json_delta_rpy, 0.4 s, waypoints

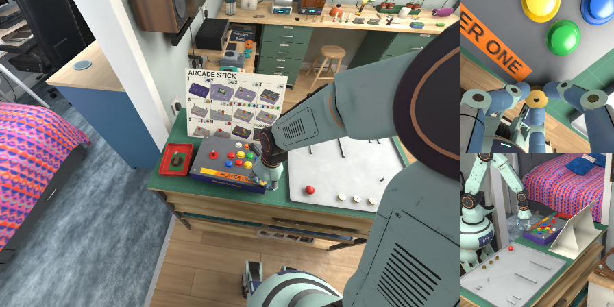R 336 137 76, 0 0 -100, 19 -98 0, 19, tips 0 -18 146, 15 8 146, -16 9 146. Base. Camera 43 220 673, 56 7 -83, 13 -99 0

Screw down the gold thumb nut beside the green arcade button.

{"arm": {"position": {"x": -0.9, "y": -1.0, "z": 0.9}, "rotation": {"roll": 0.1, "pitch": 0.0, "yaw": -18.6}, "grip": 0.19, "thumb": {"thumb_x": 0.0, "thumb_y": -4.4, "thumb_z": 0.4}, "index": {"index_x": 4.3, "index_y": 2.4, "index_z": 0.2}, "middle": {"middle_x": -3.9, "middle_y": 2.1, "middle_z": 0.3}}}
